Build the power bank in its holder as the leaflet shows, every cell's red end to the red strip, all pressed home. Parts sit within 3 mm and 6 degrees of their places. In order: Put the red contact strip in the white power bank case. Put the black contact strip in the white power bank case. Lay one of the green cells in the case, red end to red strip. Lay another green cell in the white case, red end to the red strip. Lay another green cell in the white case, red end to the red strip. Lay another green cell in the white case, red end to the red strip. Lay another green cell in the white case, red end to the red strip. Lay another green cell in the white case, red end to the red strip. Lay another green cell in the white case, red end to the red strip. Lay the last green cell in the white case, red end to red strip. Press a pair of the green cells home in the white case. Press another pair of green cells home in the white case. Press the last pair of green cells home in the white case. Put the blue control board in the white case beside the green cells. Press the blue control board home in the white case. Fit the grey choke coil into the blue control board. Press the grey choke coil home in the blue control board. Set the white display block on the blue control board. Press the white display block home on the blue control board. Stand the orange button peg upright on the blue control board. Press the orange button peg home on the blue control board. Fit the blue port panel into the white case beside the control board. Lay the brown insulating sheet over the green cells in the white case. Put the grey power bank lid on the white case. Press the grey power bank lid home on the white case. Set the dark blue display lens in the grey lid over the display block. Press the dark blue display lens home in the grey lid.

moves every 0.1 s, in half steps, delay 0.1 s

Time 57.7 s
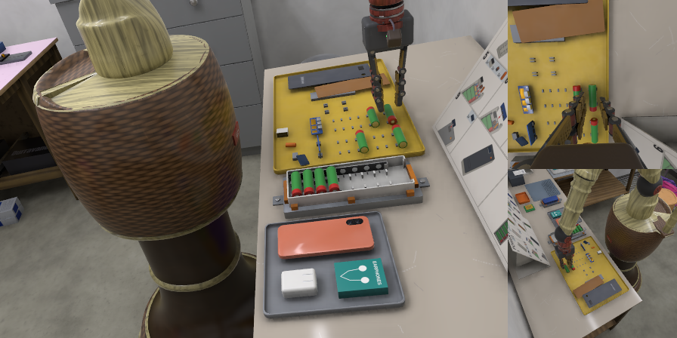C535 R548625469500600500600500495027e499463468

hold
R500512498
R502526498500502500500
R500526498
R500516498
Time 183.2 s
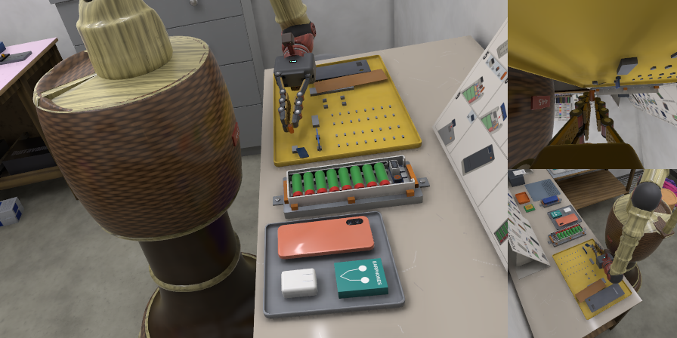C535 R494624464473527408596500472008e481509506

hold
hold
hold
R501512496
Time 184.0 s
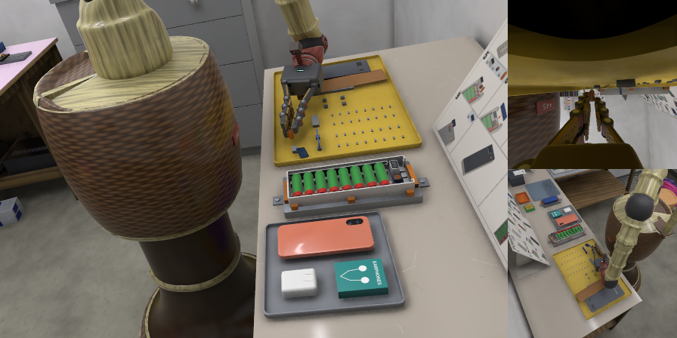C535 R494629463470524407595500470008e483515507

R498506498502500500516
R498502498
hold
hold
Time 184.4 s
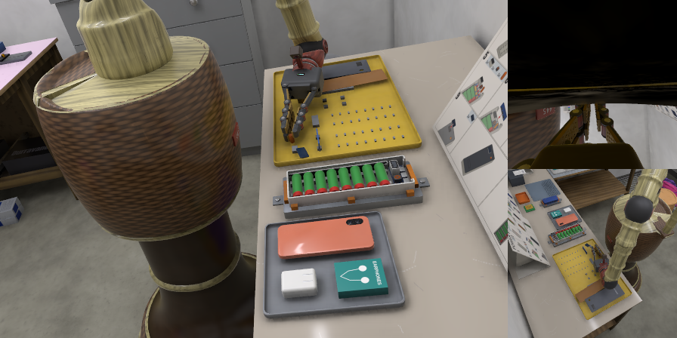C535 R494631463470524408595500470011e484516507

hold
hold
Re525496521
Re525496521
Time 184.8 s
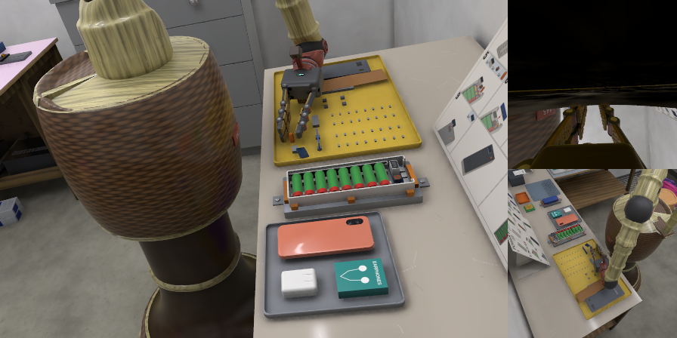C535 R494631463470524408595500470025e485515508

hold
hold
hold
hold
R501486506
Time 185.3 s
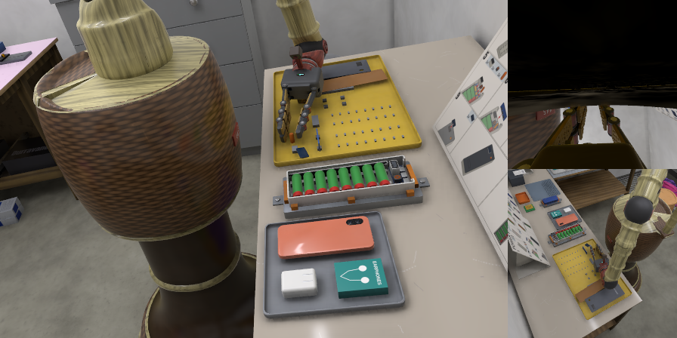C535 R494631463470524408595500470025e485515508

R503474512
R499466506503504497500
R493466495511510495500
R493474489528524487500
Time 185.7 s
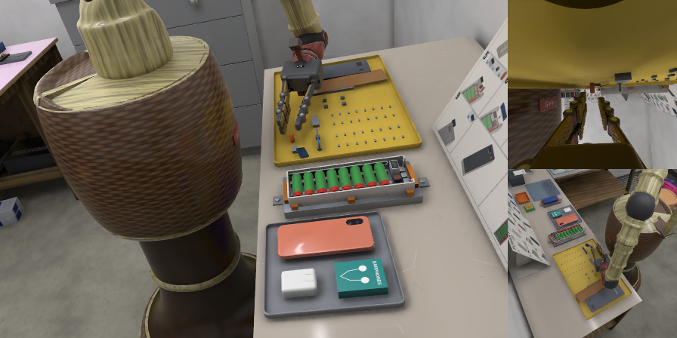C535 R494625465468528410594500467025e484508507

R494484491545538480500
R494492493551546474500
R493494495551546470492
R493494495545546465500
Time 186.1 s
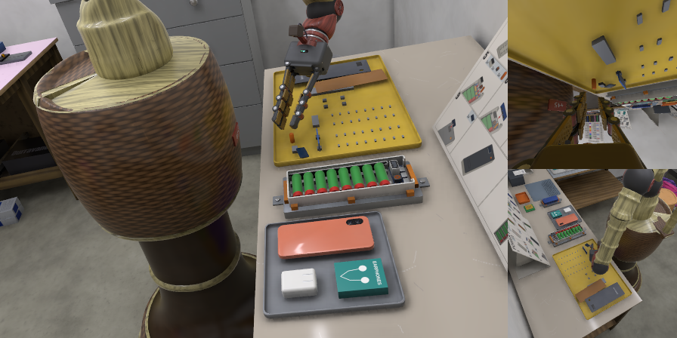C535 R493624463453563438580500440025e479487489

R495492497542546460500
R495494495540546458500
R497494495535546455500
R496496493530546452500
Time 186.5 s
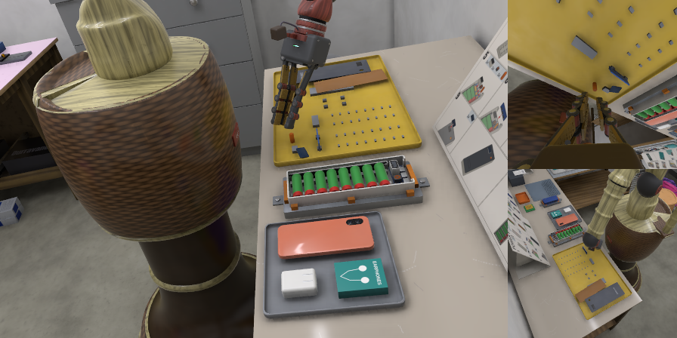C535 R492623463463590476554500416017e463471472

R496496493525544449500
R496496491521542448500
R495496489518538453500
R496496491510524471500
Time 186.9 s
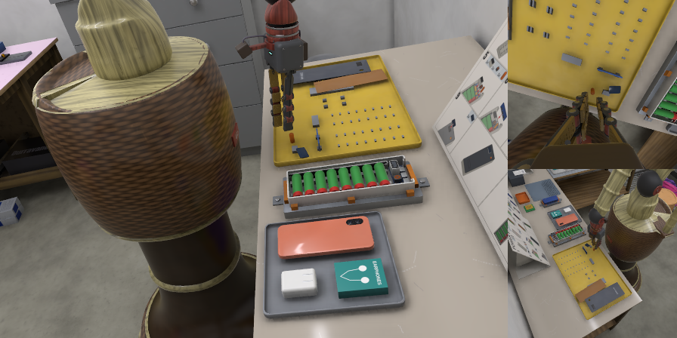C535 R491623461496600499525500403017e442463465

R499496496
hold
hold
R500502502
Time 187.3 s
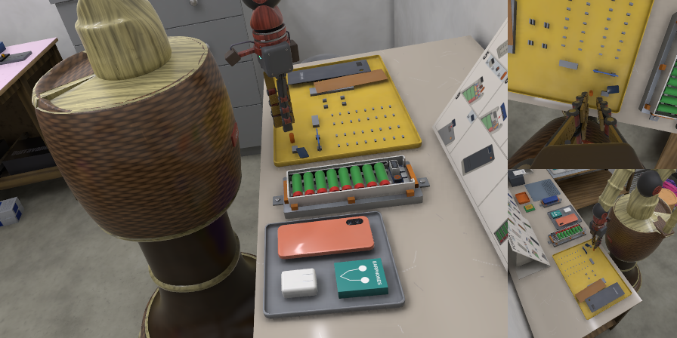C535 R492623461499600500521500402017e440463465

R501508506
R501516504
R500520500
R500520498
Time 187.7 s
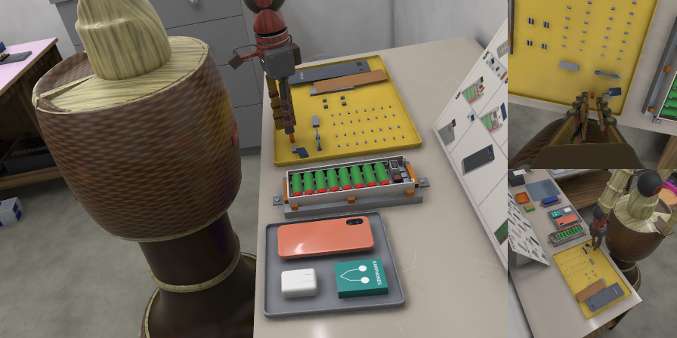C535 R492626462499600500521500402017e443465465

R500514498
R496510499
R498506498
hold
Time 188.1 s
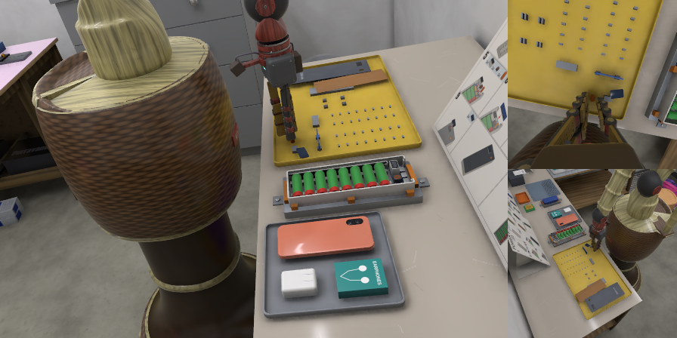C535 R492629462499600500521500402017e445467465

hold
R498496498500500500490
hold
hold
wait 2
